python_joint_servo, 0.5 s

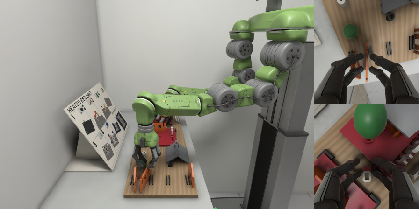R joints -11 -19 64 53 128 106 -66, 537 -191 41, 25 -28 -93, -74 -68 1, 29, tips 18 -23 147, 18 23 147, -18 23 146, -18 -23 146. L joints 12 26 49 21 40 -119 10, 624 315 103, 0 0 -100, -95 31 0, 13, tips 18 15 147, 18 -15 147, -18 -15 147, -18 14 147. Torso joints 807. Base. Camera 596 977 582, -2 -94 -33, -100 2 -1
right.servo_j([-0.193, -0.324, 1.123, 0.925, 2.229, 1.845, -1.151])
right.gripper.move(0.029)
right.move_thumb(0.018, -0.023, 0.147)
right.move_index(0.018, 0.023, 0.147)
right.move_middle(-0.018, 0.023, 0.146)
right.move_ring(-0.018, -0.023, 0.146)
left.servo_j([0.213, 0.458, 0.858, 0.370, 0.703, -2.075, 0.179])
left.gripper.move(0.013)
left.move_thumb(0.018, 0.015, 0.147)
left.move_index(0.018, -0.015, 0.147)
left.move_middle(-0.018, -0.015, 0.147)
left.move_ring(-0.018, 0.014, 0.147)
torso.move(0.807)
base.move(0.000, 0.000, 0.000)

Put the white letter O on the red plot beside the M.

right.servo_j([-0.192, -0.327, 1.121, 0.928, 2.232, 1.841, -1.149])
right.gripper.move(0.019)
right.move_thumb(0.018, -0.018, 0.147)
right.move_index(0.018, 0.018, 0.147)
right.move_middle(-0.018, 0.019, 0.146)
right.move_ring(-0.018, -0.016, 0.147)
left.servo_j([0.212, 0.460, 0.856, 0.369, 0.702, -2.075, 0.179])
left.move_ring(-0.018, 0.015, 0.147)
